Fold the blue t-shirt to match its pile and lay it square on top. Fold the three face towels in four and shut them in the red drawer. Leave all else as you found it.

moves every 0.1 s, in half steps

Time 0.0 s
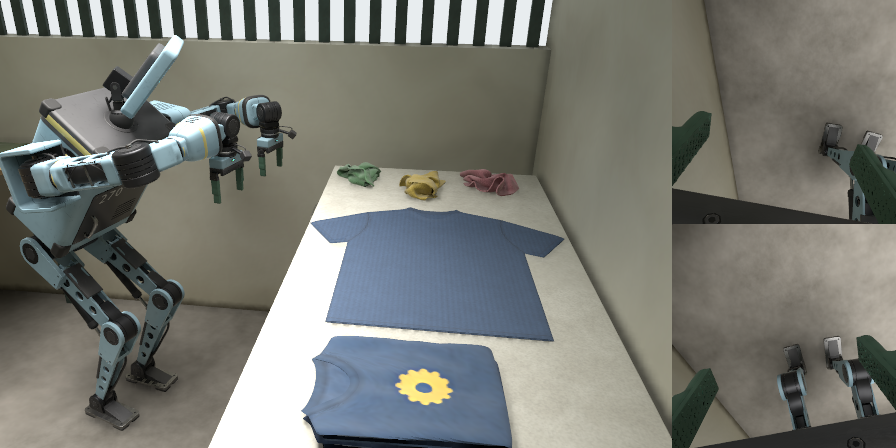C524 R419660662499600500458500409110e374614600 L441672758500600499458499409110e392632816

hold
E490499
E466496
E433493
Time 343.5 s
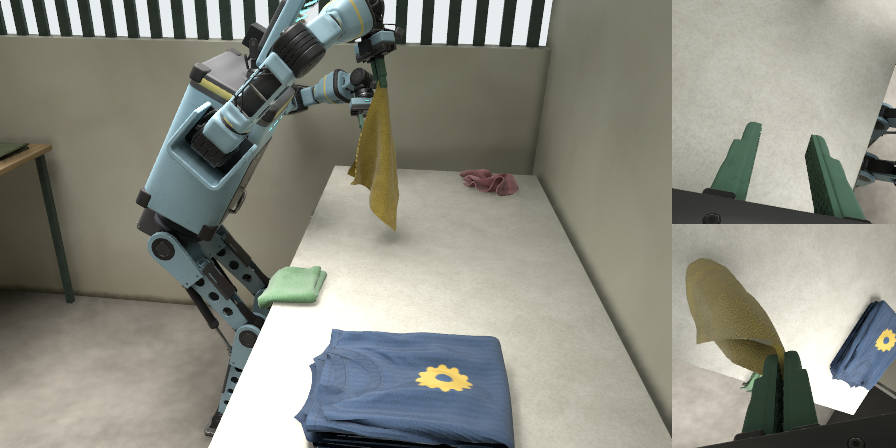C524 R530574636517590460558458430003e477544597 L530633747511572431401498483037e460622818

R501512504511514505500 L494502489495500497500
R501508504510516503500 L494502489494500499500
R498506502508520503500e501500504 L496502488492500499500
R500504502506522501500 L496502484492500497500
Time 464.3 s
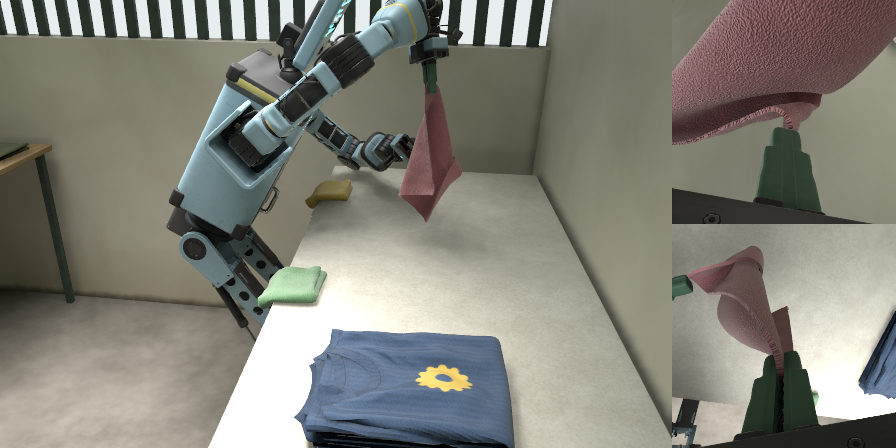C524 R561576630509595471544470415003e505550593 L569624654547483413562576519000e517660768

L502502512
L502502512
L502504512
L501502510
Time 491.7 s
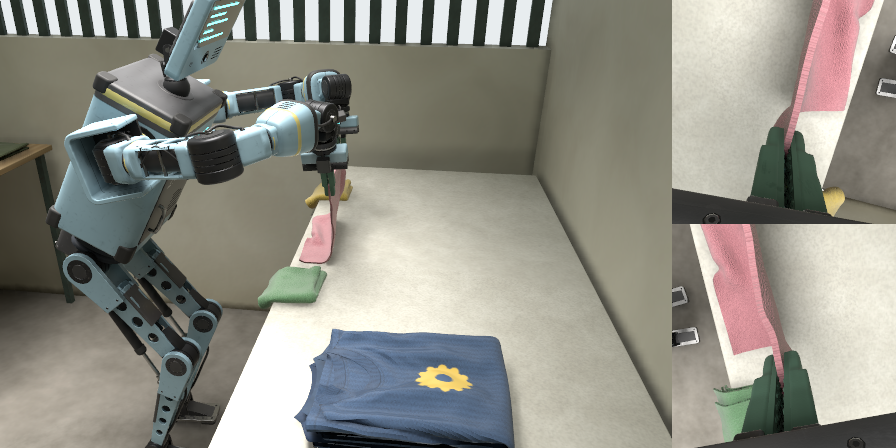C524 R495634600512597520599491488003e438587530 L504633666507599485401509513003e464599738

hold
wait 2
R496494501 L496492501
R492488501 L492486501
R490482501 L490484501500500498500
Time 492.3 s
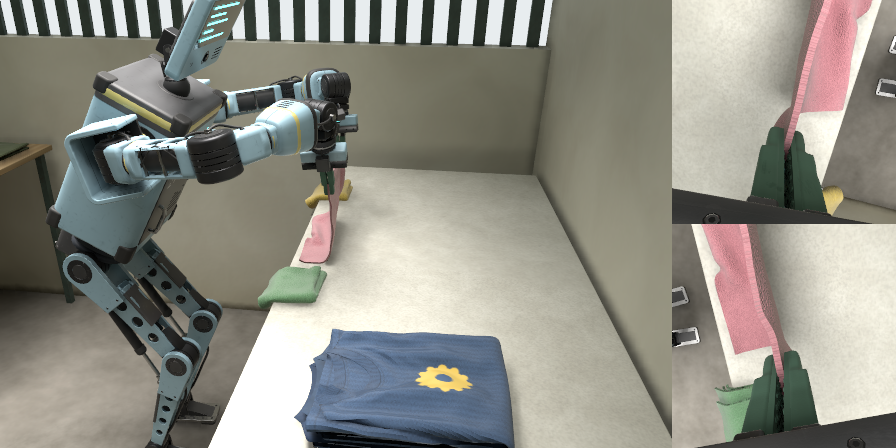C524 R495633600512597520599491488003e438586530 L503631666507599485401509513003e464599738

R490484501500500498500 L490484501
R490484501 L492484503
R490484499 L490484501500500498500
R490482501500500498500 L490482501
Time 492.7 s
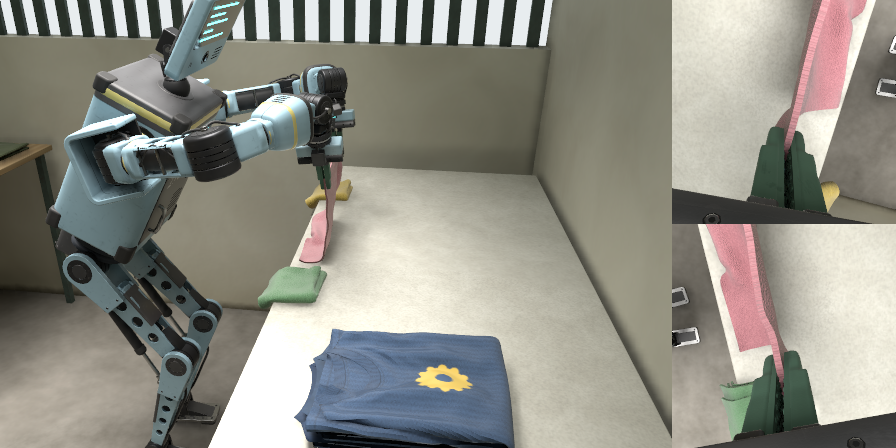C524 R493630600513597520599490488003e436584529 L501628666508598485401510513003e464597739

R490482501 L490482501
R488482502 L488482502500500498500
R488482502498500498500e492482497 L486482502
R486480502 L486480502
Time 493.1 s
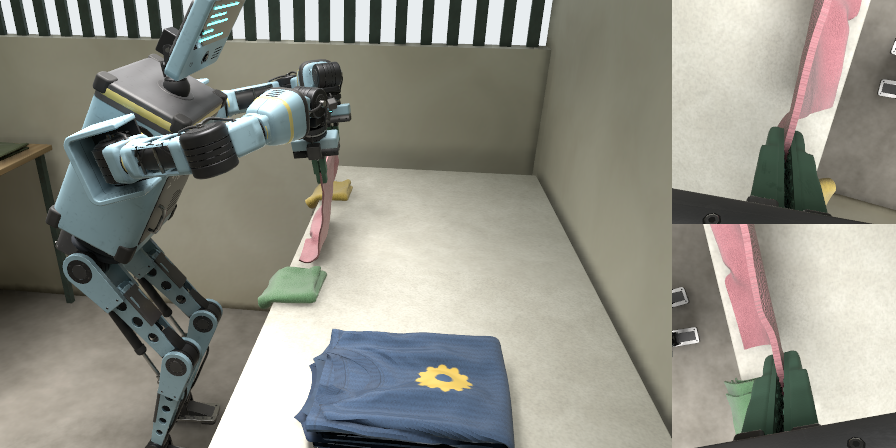C524 R490626600514597519599488488003e435582529 L499625666510598484402512513003e463596740

R484478502500500498500 L486478502500500498500
R484478502 L486476502
R484476502500500498500 L484476502500500498500
R484472502499500496500 L484474502499500496500
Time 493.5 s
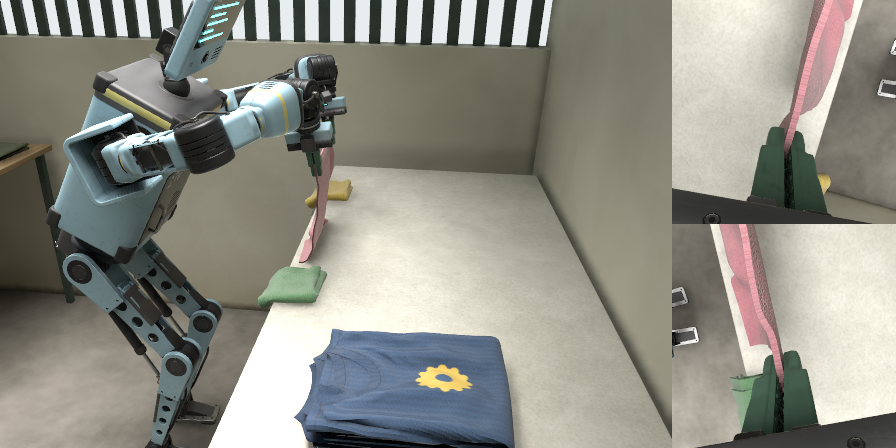C524 R487621601516597519598486488003e433579528 L495619667512598484402514513003e462593741

R482470502 L482470502
R480468503500500498500 L480466503500500498500
R480466503499500496500 L480466503499500496500
R478468503499500496500 L480468503499500496500
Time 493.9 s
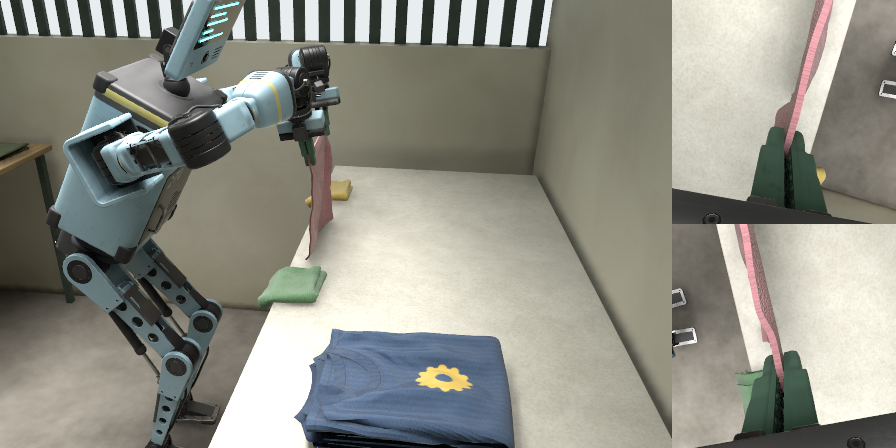C524 R483614601519596519598483487003e431576527 L491612667515598484402517513003e461590742

R476472503499500496500 L476470503499500496500e491476507
R476478501499500496500 L474478503499500496500e489480512
R472486502499500496500 L472484504499500496500e491490511
R464494505499500496500e483486490 L466494505499500496500
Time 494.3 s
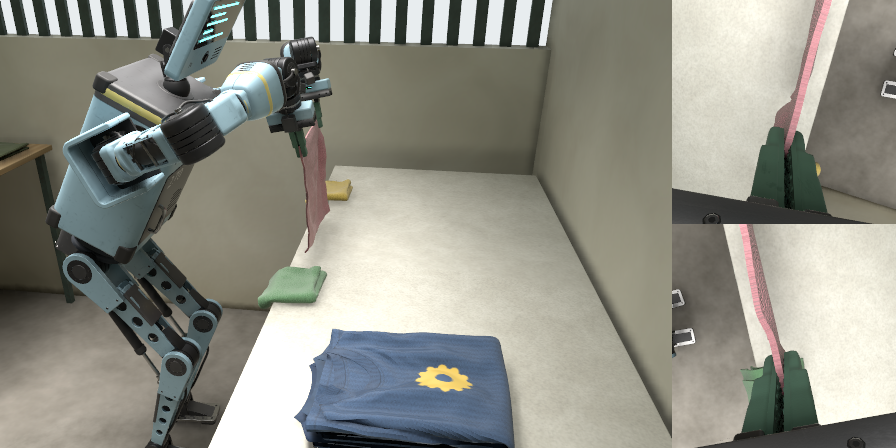C524 R477609602522596518597480487003e429574525 L486607668518597483403520513003e460587744

R458500506499500494500 L458500506499500496500
R452504506499500494500 L452504506499500494500
R452508506499500496500 L450506507
R462510505 L460508505499500496500
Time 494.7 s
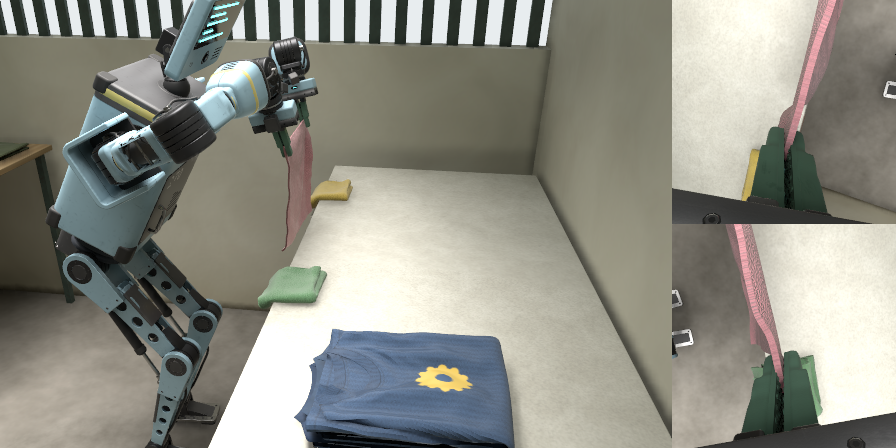C524 R467609603526595518596476487003e425572523 L476608669522596483404524513003e457586748

R474514503500500498500 L474514503
R486528502 L486530502
R492544501 L492544501
R496552501e503518494 L496550501
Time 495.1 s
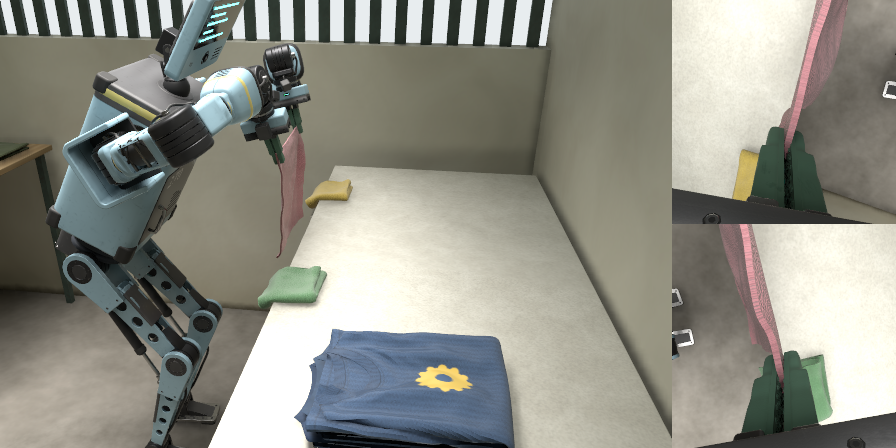C524 R463615604527595518596475487003e425574521 L472614670523596483404525513003e457589750

R498548500500500502500e504514497 L498548502500500502500
R502532500501500504500 L502534500501500504500
R510518499501500506500 L510518499501500506500
R522508497501500506500 L522508497501500508500
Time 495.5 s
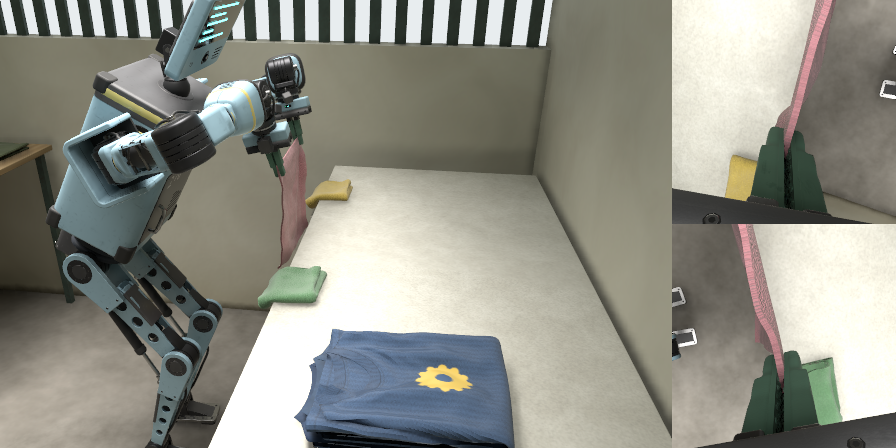C524 R464623604525595518597477487003e426577521 L472621670521596484403523513003e457593751

R532506496501500506500 L532506496501500508500
R542504494501500506500 L542504494501500506500
R548502494501500508500 L548504494501500506500
R550502493501500508500 L550504493501500506500
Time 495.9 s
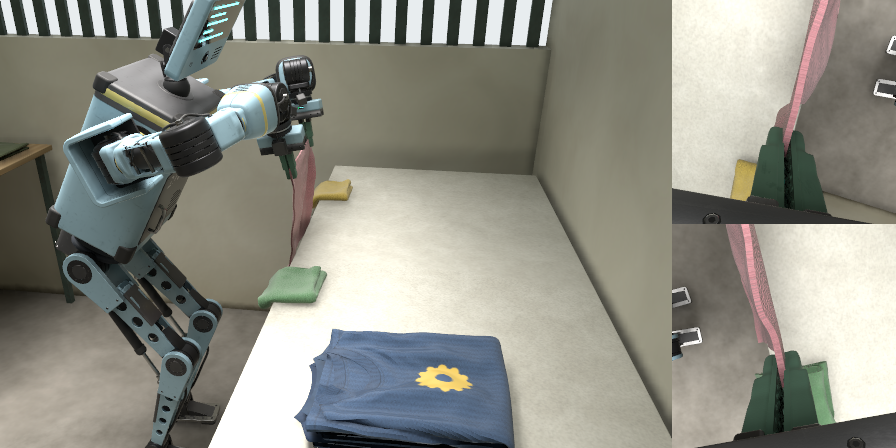C524 R472624603519596519598483487003e429579523 L481622669514598484402516513003e459595748

R549502491501500506500 L550504495501500506500
R546504494501500506500e516502516 L548504496501500506500e512496482
R544504494501500506500 L544504494503500506500
R538504495501500504500 L538504495503500504500
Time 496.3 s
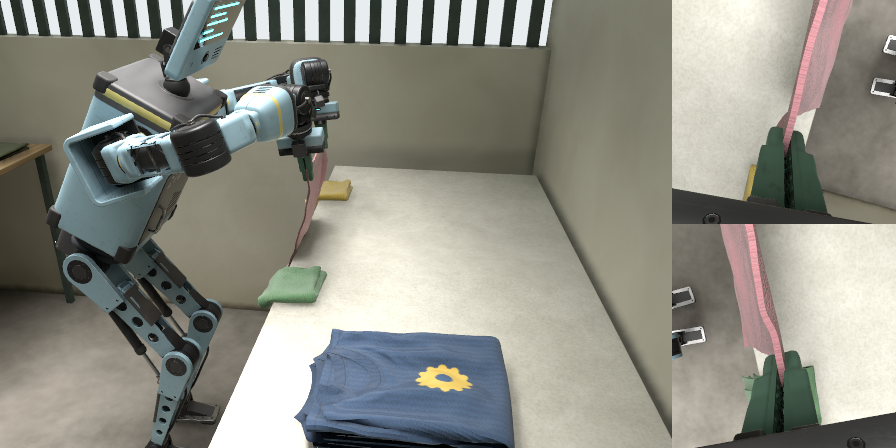C524 R483625601514597520599488487003e433581526 L491623667509598485402511513003e462595743

R534506495501500504500 L534506495501500504500
R532506496499500504500 L530508496501498504500
R530508496499500504500 L528508496501498506500
R528508496501500504500 L528508496
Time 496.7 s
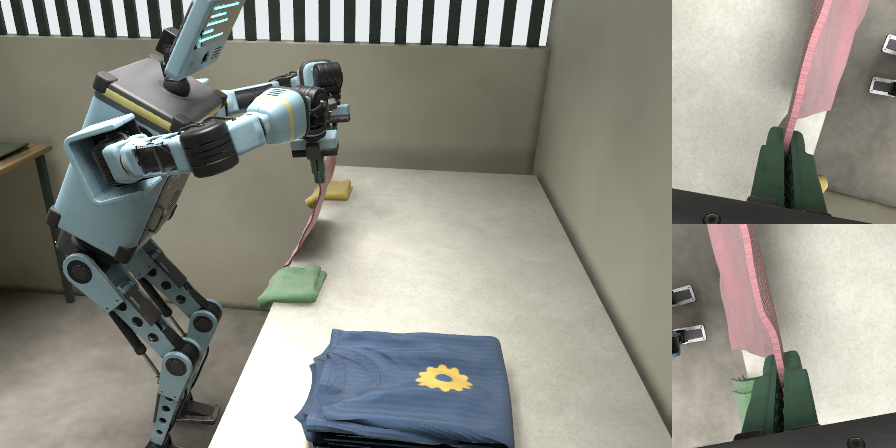C524 R490626600511598519599492487003e436582529 L498625666506599485401508513003e464596739

R526508497501500504500 L526508497501500504500
R524508495501500504500 L524510497
R522510497501500504500 L524510499501500504500
R522510497501500504500 L522508497501500504500
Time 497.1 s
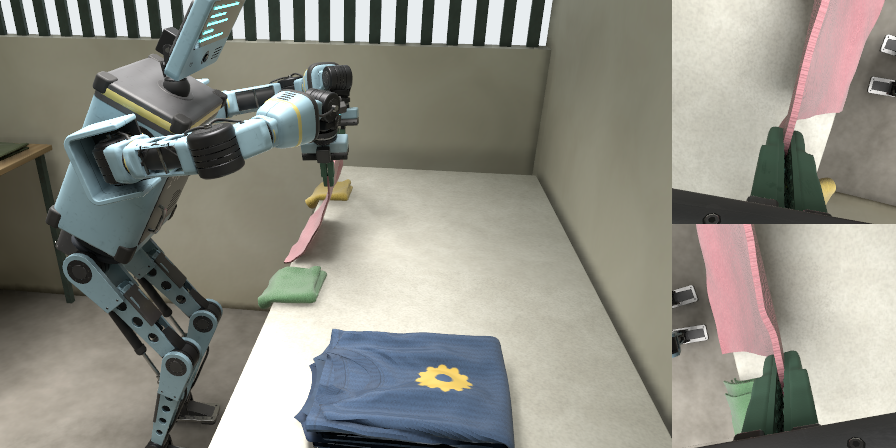C524 R495628600508598520599495487003e438584532 L504627666503599485401505513003e465597736

R522508497501500504500 L520508497501500504500
R520508497e505500509 L520510497
R518508498500500502500 L520510497500500502500
R518508498 L518508498500500502500
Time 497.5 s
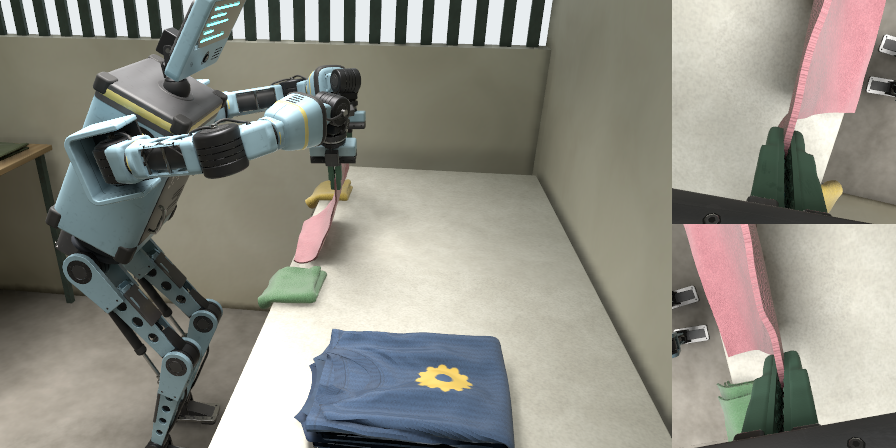C524 R499630599506598520599497487003e440585535 L508629665501599485401503513003e467598733

R518510498501500504500 L516506500503500504500
R516510498 L516508498
R516508498500500502500 L516508498500500502500
R516506496500500502500 L516508498500500502500
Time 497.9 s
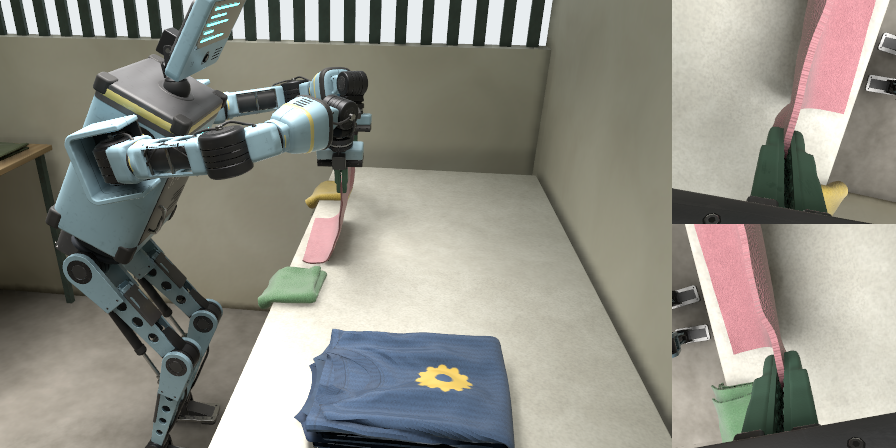C524 R503632599504598521599499487003e442586537 L512630665499599486401501513003e468598730

R514506498 L514508498500500502500
R508506499500500502500 L508506499500500502500
hold
hold
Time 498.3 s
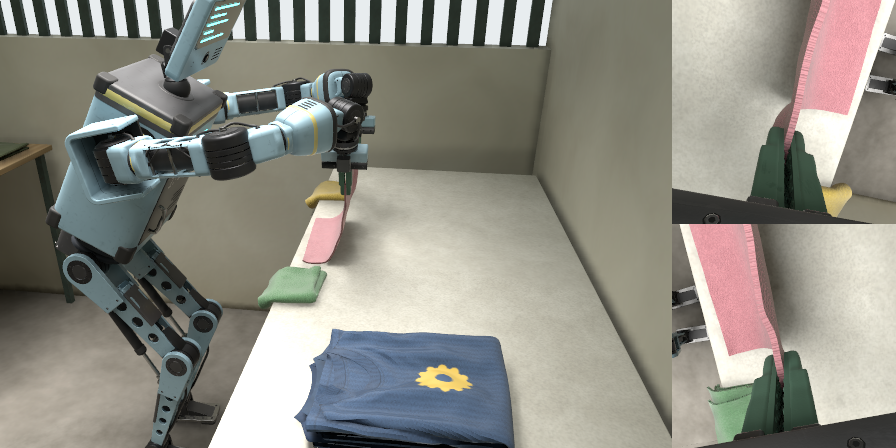C524 R505633598503598521599500487003e443587539 L514632664498599486401500513003e468598729

hold
hold
hold
hold
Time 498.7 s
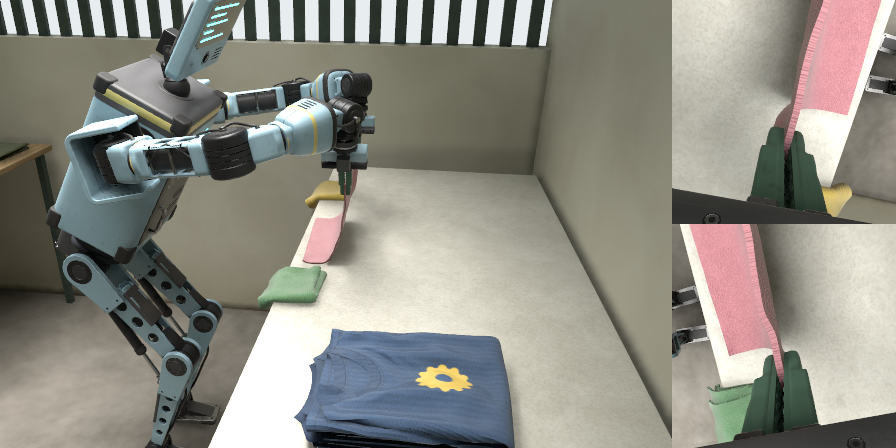C524 R505633598503598521599500487003e443587539 L514632664498599486401500513003e468598729

hold
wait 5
R508508499 L508508499
R514518498 L514518498
R518524498 L516524498e503504492
